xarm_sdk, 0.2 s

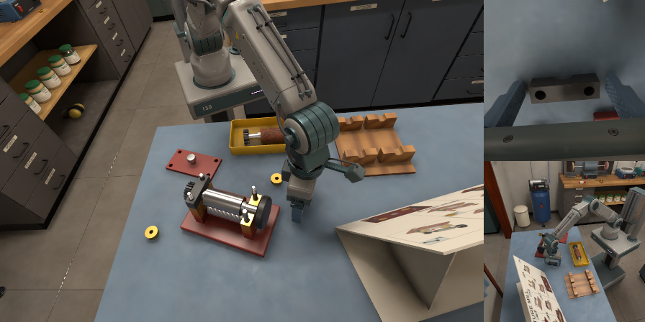R 682 48 16, 0 -1 -100, 76 -65 1, 89. Camera 947 -120 548, -62 11 -77, 32 94 -12
arm.set_servo_cartesian([682.3, 48.5, 15.8, 179.5, 0.2, 49.7])
arm.set_gripper_position(691)

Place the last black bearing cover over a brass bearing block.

arm.set_servo_cartesian([682.3, 48.5, 15.7, 179.5, 0.2, 49.7])
arm.set_gripper_position(498)
